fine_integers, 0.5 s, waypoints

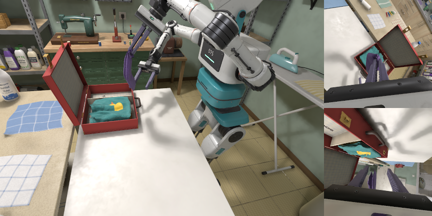R 486 -97 162, 52 78 -35, -83 55 0, 71. L 534 -13 399, 59 6 -80, 72 -48 50, 7. Base. Camera 618 729 681, -24 -74 -63, -96 26 7
48643,-9694,16242,-9351,17459,6538,7078,53375,-1331,39944,23504,14299,8193,718,0,0,0

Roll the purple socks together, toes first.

48623,-9700,16224,-9352,17459,6539,7078,53373,-1334,39947,23496,14301,8193,779,-5,2,0
